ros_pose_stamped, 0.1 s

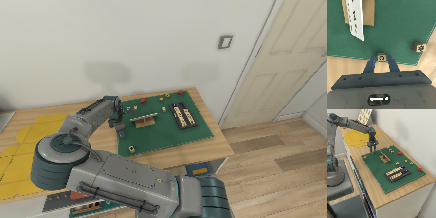R 496 275 52, 0 1 -100, -96 -26 0, 36. Base. Camera 2 134 719, 68 -14 -72, -20 -98 0
pose: {position: {x: 0.4961, y: 0.2749, z: 0.0520}, orientation: {x: -0.794, y: 0.607, z: 0.002, w: 0.002}}
gripper: {position: 0.0360}
base: {forward: 0.0000, left: 0.0000, turn_left: 0.000}

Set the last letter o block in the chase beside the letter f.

pose: {position: {x: 0.4962, y: 0.2751, z: 0.0428}, orientation: {x: -0.794, y: 0.608, z: 0.002, w: 0.002}}
